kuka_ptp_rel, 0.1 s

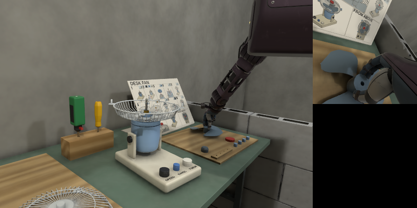R joints 25 70 -81 52 33 -16 101, 320 -632 41, 0 0 -100, 53 -85 0, 31, tips 13 15 104, 20 59 105, 5 60 106, -8 34 54, -18 33 49. Torso joints 786. Base. Camera 92 446 363, 43 -88 -20, -89 -45 4

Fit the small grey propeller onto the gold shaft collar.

PTP_REL {A1 0.26, A2 0.31, A3 -0.16, A4 0.33, A5 0.37, A6 -0.12, A7 -0.33}
GRIP(15.5)
